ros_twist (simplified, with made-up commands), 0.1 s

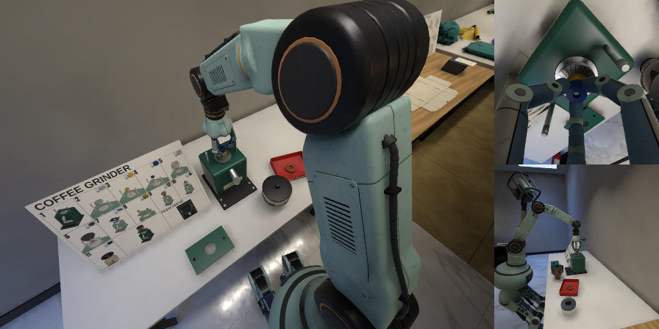R 481 105 968, 0 -1 -100, -91 -42 0, 18, tips 0 -17 145, 15 7 146, -16 9 146. Base. Head -22 53. Camera 45 182 1452, 55 -22 -80, -37 -93 0

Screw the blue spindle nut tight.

twist: {linear: {x: 0.000, y: 0.000, z: 0.000}, angular: {x: 0.01, y: 0.00, z: 0.13}}
gripper: {position: 0.003}
thumb: {thumb_x: 0.000, thumb_y: -0.053, thumb_z: 0.030}
index: {index_x: 0.073, index_y: 0.024, index_z: 0.045}
middle: {middle_x: -0.072, middle_y: 0.044, middle_z: 0.050}
cmd_vel: {linear: {x: 0.000, y: 0.000}, angular: {z: 0.00}}
head: {pan: 0.00, tilt: 0.00}
